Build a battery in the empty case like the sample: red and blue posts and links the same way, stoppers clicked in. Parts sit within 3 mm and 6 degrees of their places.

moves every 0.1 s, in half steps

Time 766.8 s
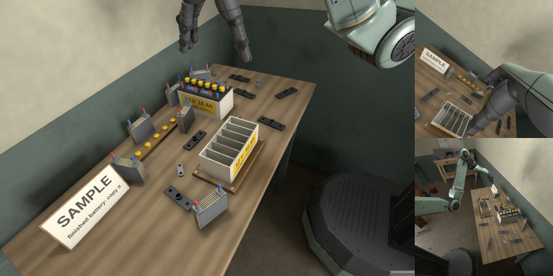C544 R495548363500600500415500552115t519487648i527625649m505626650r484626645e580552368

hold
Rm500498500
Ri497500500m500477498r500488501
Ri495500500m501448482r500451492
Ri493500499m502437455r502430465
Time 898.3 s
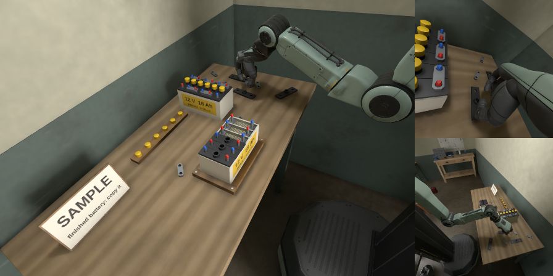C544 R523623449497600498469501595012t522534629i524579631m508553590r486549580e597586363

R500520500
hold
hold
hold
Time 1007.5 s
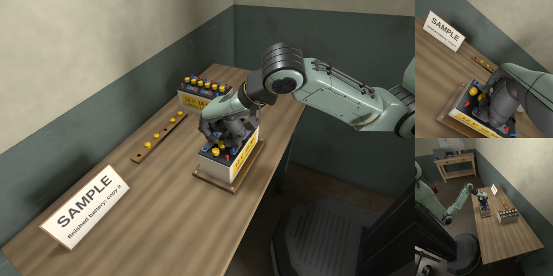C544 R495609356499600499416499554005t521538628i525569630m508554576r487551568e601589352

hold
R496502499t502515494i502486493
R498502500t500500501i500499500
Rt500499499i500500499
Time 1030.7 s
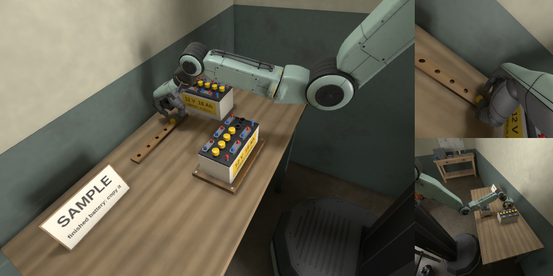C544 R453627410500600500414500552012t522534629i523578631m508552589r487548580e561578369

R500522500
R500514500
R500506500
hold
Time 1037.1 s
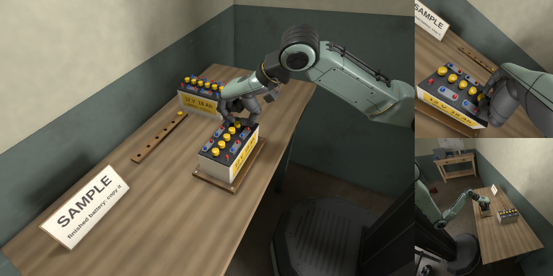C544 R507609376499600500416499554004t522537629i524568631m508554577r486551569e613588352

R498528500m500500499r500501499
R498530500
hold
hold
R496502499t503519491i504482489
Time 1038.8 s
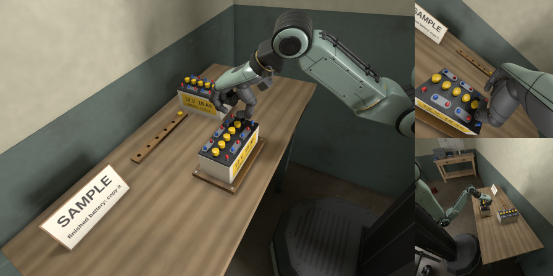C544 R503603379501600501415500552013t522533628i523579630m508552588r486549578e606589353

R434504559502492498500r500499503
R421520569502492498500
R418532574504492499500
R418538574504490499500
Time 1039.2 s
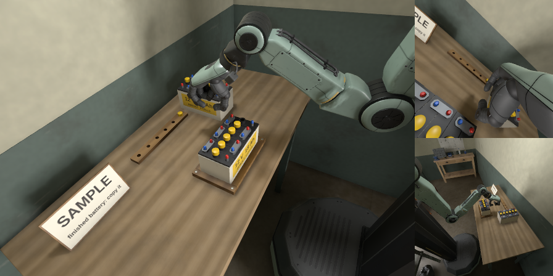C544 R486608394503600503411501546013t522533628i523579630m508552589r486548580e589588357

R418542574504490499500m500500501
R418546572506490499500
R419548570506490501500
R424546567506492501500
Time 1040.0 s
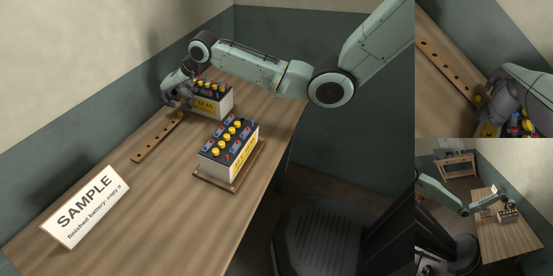C544 R459624419504600508407501536013t522534628i523579630m508552590r486548580e564579372

R493506505
hold
hold
hold
hold
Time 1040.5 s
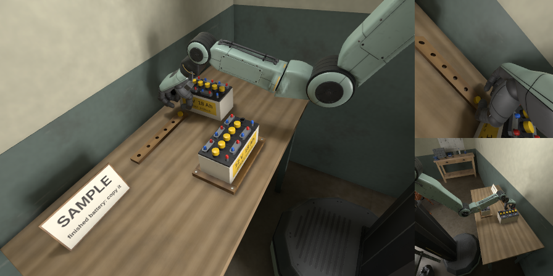C544 R458624420504600508407500536013t522534628i523579630m508552590r486548580e563578372

R502508500
R502518500
R502524502
R500524502
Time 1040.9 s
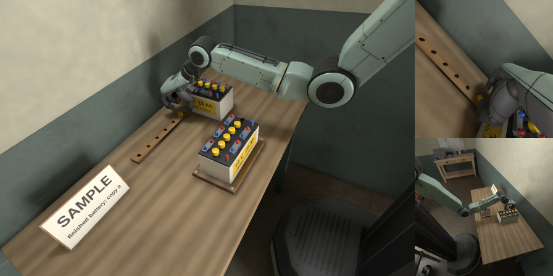C544 R459627420504600508407500536013t522534628i523579630m508552590r486548580e564579372

R500522500
R500514498
R500508498
R500502500
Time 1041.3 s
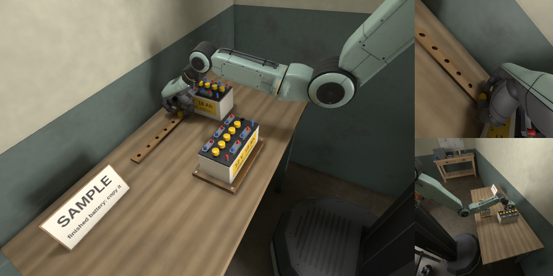C544 R458631420503600508407500536013t522534628i523579630m508552590r486548580e564579372

hold
hold
Rt500503500i500497500
Rt500505500i500495500
hold
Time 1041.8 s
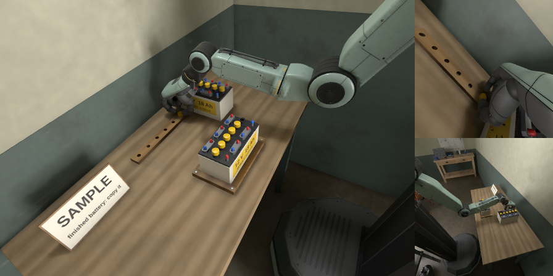C544 R458631420503600508407500536009t522536628i523576630m508552590r486548580e564579372

Ri500495500
Ri500495500
Rt500501500i500495500
Rt500502500i500495500
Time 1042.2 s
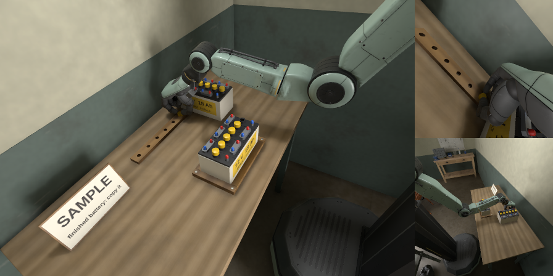C544 R458631420503600508407500536004t522538629i524571631m508552590r486548580e564579372

Rt500499499i500499499
Rt501502498i501498498m500500497r500500498
Rm500500496r500500496
R500492500t501505499i501496499
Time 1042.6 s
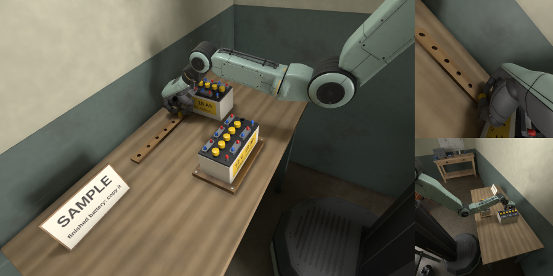C544 R458631420503600508407500536004t522538628i525570630m508552587r486548578e564579372

R502476498m500500496r500500496
R511458488t500506498i500495498m500500496r500500497
R527444469500504500500t500507497i500494497m500500496r500500497
R548438451500506500500i501493497m500500496r500501497
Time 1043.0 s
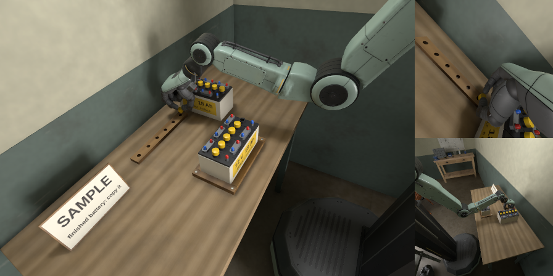C544 R461623417503600508407500537004t522538629i524570631m508552582r486548573e567580370

R563438438500508500500m500500496r500501497
R573442430498508500500
R579448429498508498500t501507497m500501497r500501497
R584454435498510498500
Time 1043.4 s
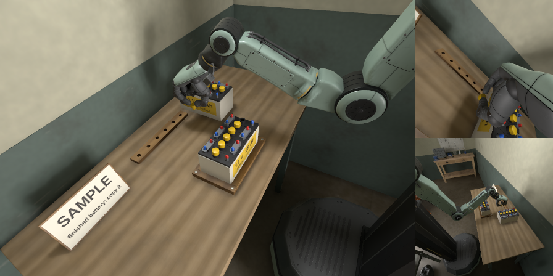C544 R477610402502600508410499543004t522538629i524570631m508552578r486550570e579585362

R590458436498510498500
R595462439498510498500m500501499r500502499
R599468442498510498500
R595482449498508498500
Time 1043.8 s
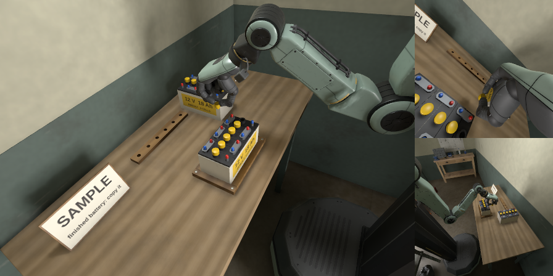C544 R497601389503600508413498550004t522538629i524570631m508554576r486552568e595588355

R585500459498508498500
R564514471499506496500
R536522485
R514522493498502498500
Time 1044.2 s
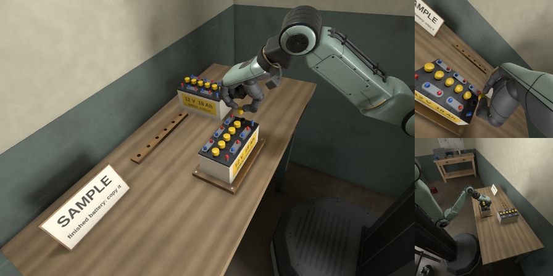C544 R511603382504600507415499553004t522538629i524570631m508554576r486552568e609589352

hold
hold
R502500500
hold
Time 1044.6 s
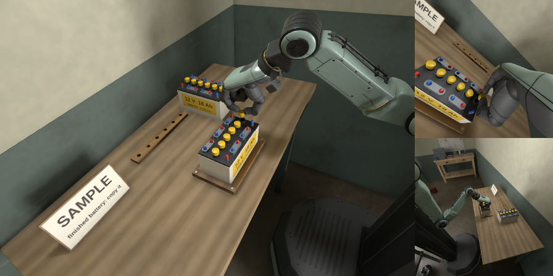C544 R511604382504600507416500554004t522538629i524570631m508554576r486552568e611589352

hold
hold
R498502500
R500506498
R500508498502500498500
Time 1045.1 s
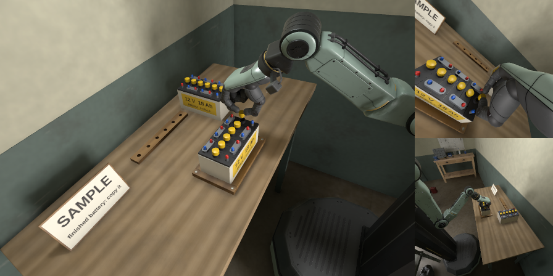C544 R512605382505600507416500554004t522538629i524570631m508554576r486552568e611589352

R501508496
R500508498
R500510500
R500512500
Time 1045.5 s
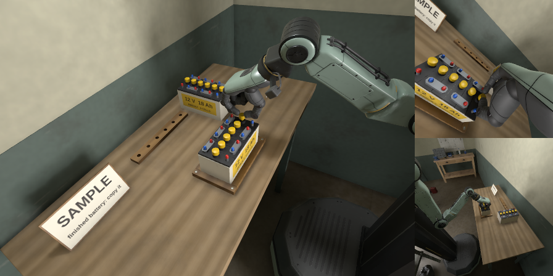C544 R512607382505600508416500554004t522538629i524570631m508554576r486552568e612589351

R500510500
R500506500
R502504500
R502504500
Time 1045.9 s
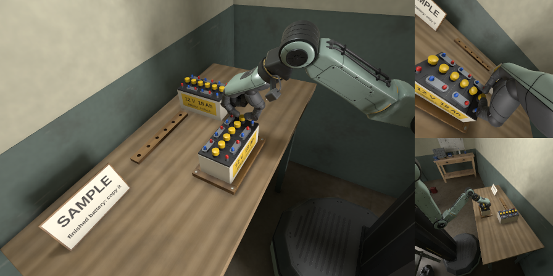C544 R512608382505600508416500554005t522538629i524570631m508554576r486552568e613588351

R500504500
R500504500
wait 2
R500506500t501511495i502490495m500500501r500499501
R500510500t502520490i503482489m500499502r500499502
R500516500t504528484i506475483r500499501
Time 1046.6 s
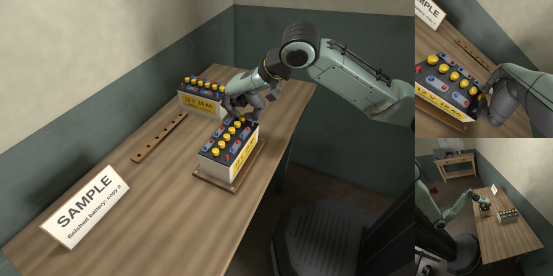C544 R512609382505600508416500554004t522538629i526570631m508554577r486551569e613588351

R500522500i504475483m500500499r500500499
R500526500
R502530500r500501499
hold
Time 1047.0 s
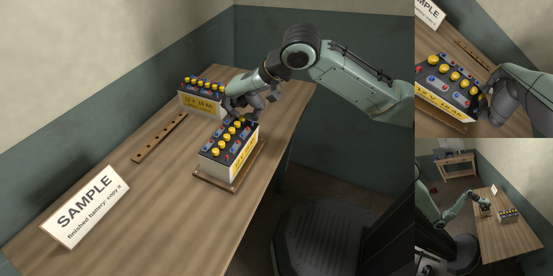C544 R512609382504600508416499554004t521538628i525570630m508554576r486551568e614588351

R502530500
hold
hold
R498502502t503519491i503483490
R500502502t501505498i501495498
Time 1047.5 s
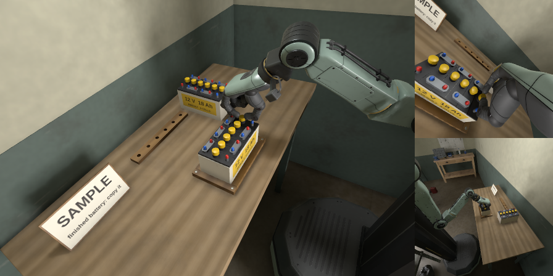C544 R511609382505600508416500554004t521538629i525569631m508554576r486552568e613589351

Rt500499499i500500499
R504502499i499501500
Rt500498500
Ri500502500
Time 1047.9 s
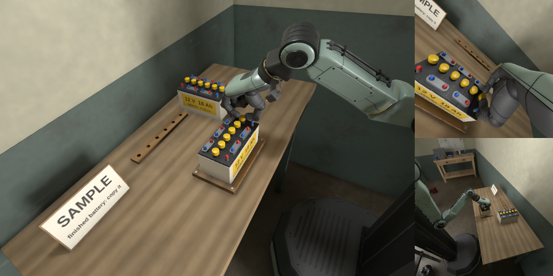C544 R512609382505600508416500554007t521536628i525570630m508554576r486552568e613588351

R500498500t500498500i500502500
R500482500t500495500i499507500m500499502r500499502
R500464502t501492500i499511500m500499507r500498506
R503454505t501490501i498512500r500497508
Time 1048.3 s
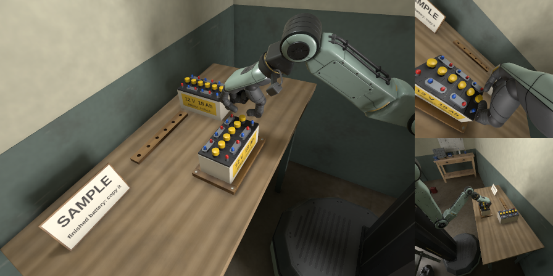C544 R512604382505600508416500554018t521529628i524580630m508552581r486550572e611589351

R506448510t500490503i498511500m500500507r500498508
R512438521500500500500t498490508i497510504m500500507
R516430528t498490513i497510509r500500503
R515442524t498494509i498507509
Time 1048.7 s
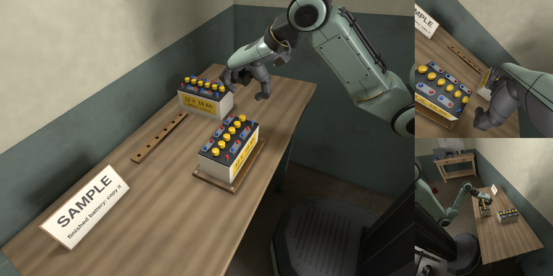C544 R515590386504600508416499554038t520516639i520594637m508552589r486548579e604589353

R511462517t497499503r500500501
R504482509t498501498r500500501
R502496502
Rt502500499
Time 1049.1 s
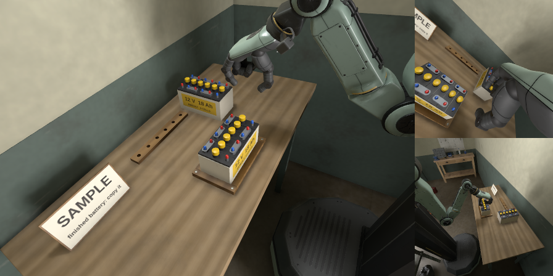C544 R516587388505600508416500554038t518517639i520596640m508552589r486548580e600589354

hold
R500500500
hold
hold
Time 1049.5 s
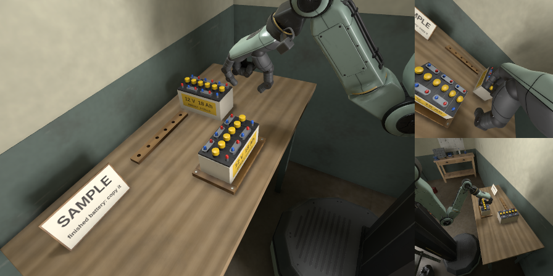C544 R516587388505600508416500554038t519516639i520596640m508552589r486549580e600589354

hold
hold
hold
hold
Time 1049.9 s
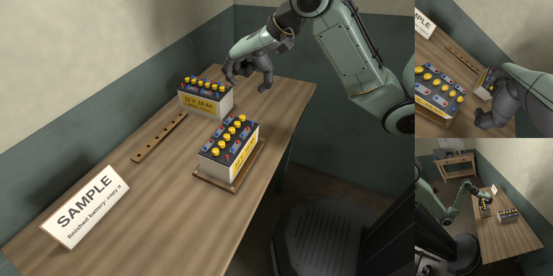C544 R516587388505600508416500554038t519516639i520596640m508552589r486549580e600589354

done
